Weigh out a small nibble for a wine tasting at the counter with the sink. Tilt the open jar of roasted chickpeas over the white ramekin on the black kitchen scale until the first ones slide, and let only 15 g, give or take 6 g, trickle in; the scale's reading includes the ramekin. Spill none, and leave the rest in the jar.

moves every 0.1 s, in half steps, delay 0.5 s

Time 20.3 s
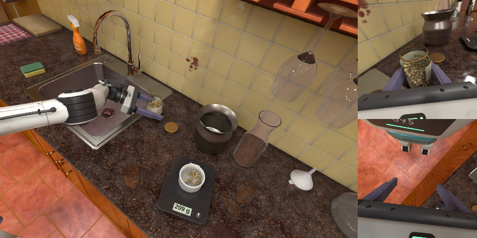C547 R435596256500600500510500600128e423541183 L503662409593538499499500400070e446599345

L500500500500500500540
L500500500500500500540
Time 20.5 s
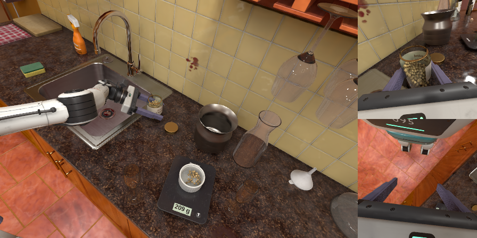C547 R435596256500600500510500600128e423541183 L503662409593537499499500400070e446599345

L500500500500500500540
L500500500500500500535
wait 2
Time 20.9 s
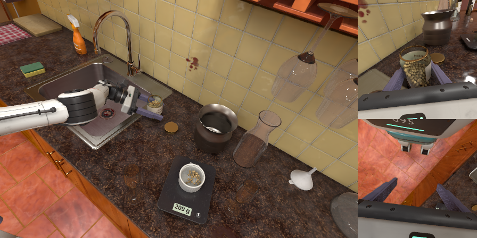C547 R435596256500600500510500600128e423541183 L503662409593537499499500400070e446599345

L497500500
L490496501
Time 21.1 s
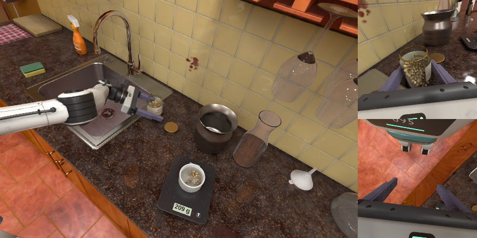C547 R435596256500600500510500600128e423541183 L503662409593537499499500400112e446599345

L479492501
L462482500
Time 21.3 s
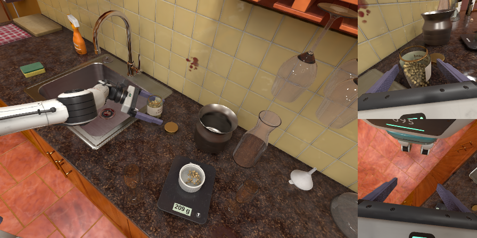C547 R435596256500600500510500600128e423541183 L503662409593537499499500400128e446599345

L446474501e497468508
L433464501e489450518
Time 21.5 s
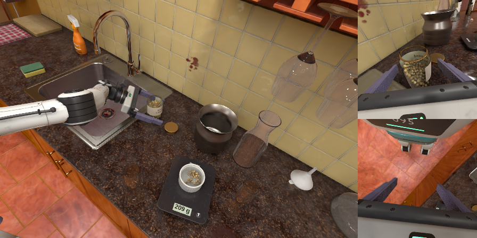C547 R435596256500600500510500600128e423541183 L503662409593537499499500400128e446599345

L428456501500500500500e482436528
L433458501e476434530
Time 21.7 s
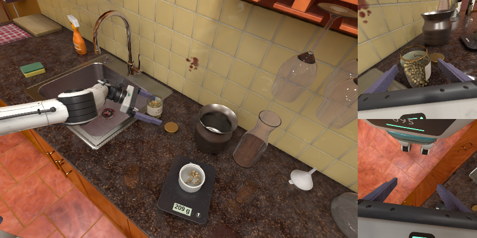C547 R435596256500600500510500600128e423541183 L499661409593537499499500400128e446598345

L445464499e479450522
L463472501
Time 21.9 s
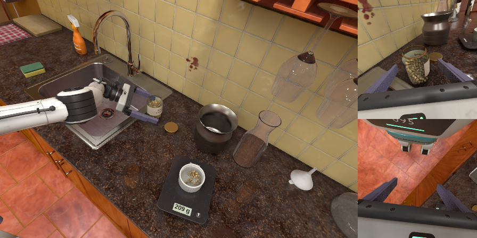C547 R435596256500600500510500600128e423541183 L493657409593537499499500400128e446595346

L479482501
L492492500
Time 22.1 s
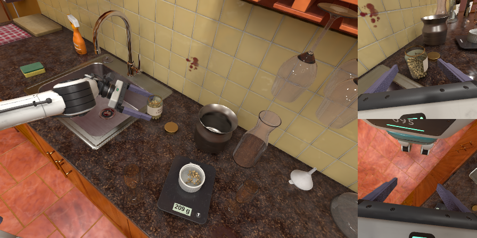C547 R435596256500600500510500600128e423541183 L485652409593537500500501400128e444588349

hold
L500500500
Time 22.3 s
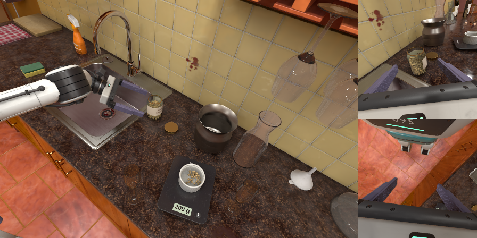C547 R435596256500600500510500600128e423541183 L480649409593537500500501400128e441582351

hold
hold
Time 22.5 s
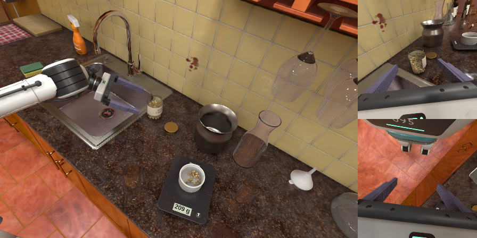C547 R435596256500600500510500600128e423541183 L478647409593538500499500400128e441581351

hold
hold
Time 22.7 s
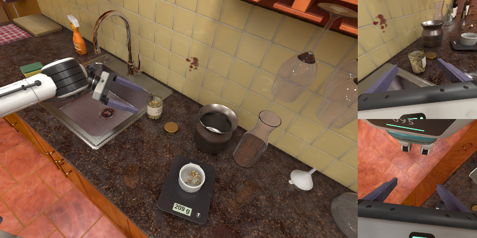C547 R435596256500600500510500600128e423541183 L477647409593537499499500400128e441581352

hold
hold
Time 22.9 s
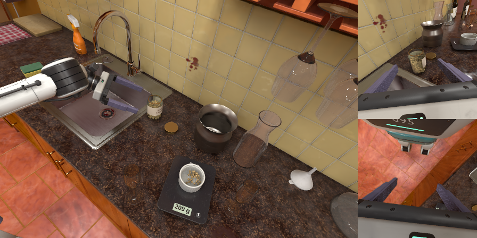C547 R435596256500600500510500600128e423541183 L477647409593537499499500400128e441581352

hold
hold
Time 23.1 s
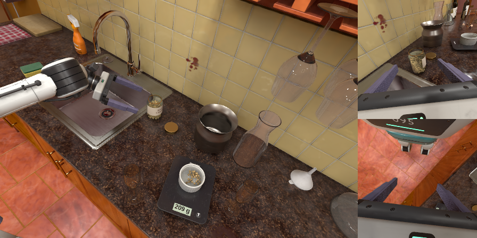C547 R435596256500600500510500600128e423541183 L477647409593537499499500400128e441581352

hold
hold
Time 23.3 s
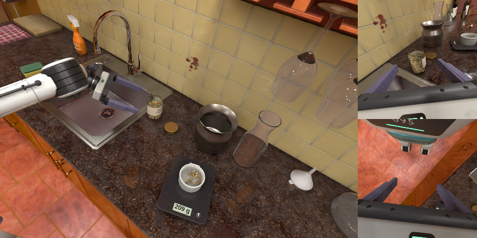C547 R435596256500600500510500600128e423541183 L477647409593537499499500400128e441581352

done
